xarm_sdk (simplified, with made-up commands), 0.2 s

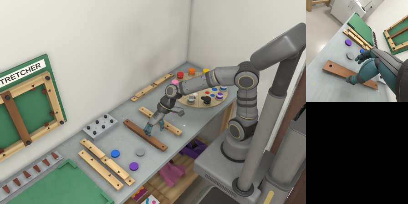R 369 232 75, 0 -1 -100, 30 95 -1, 53, tips 13 7 105, 18 72 106, 4 72 105. Base. Camera -224 878 1019, 52 -55 -65, -74 -68 -1
arm.set_servo_cartesian([368.9, 231.8, 75.5, -179.3, 0.1, 162.3])
arm.set_gripper_position(554)
arm.move_thumb(12.6, 7.1, 104.5)
arm.move_index(18.2, 72.3, 105.5)
arm.move_middle(3.5, 72.1, 105.2)
base.move(0.0, 0.0, 0.0)

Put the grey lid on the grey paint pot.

arm.set_servo_cartesian([378.4, 294.9, 65.9, -179.9, 0.0, 169.8])
arm.set_gripper_position(558)
arm.move_thumb(12.6, 6.9, 104.5)
arm.move_index(18.2, 72.5, 105.5)
arm.move_middle(3.6, 72.1, 105.9)
base.move(-0.1, -0.1, 0.0)
